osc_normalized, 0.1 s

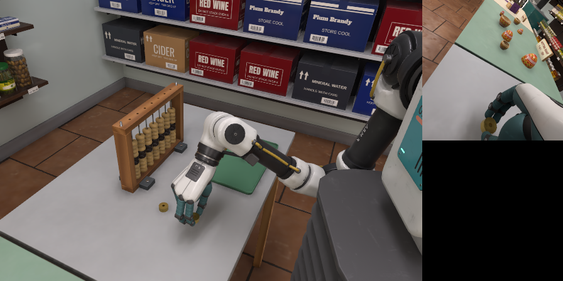R 399 -158 57, 0 1 -100, 56 83 1, 19, tips 15 31 123, 23 65 125, 7 65 125, -10 41 57, -21 41 52. Base. Camera 340 381 650, 4 -82 -57, -100 -8 4

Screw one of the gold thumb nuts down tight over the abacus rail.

[0.030, -0.099, 0.098, 0.004, 0.004, -0.020, 0.92, 0.000, 0.000, 0.000, 0.000, 0.000, 0.000, 0.000, 0.000, 0.000, 0.000, 0.000, 0.000, 0.000, 0.000, 0.000, 0.000, 0.000, 0.000]
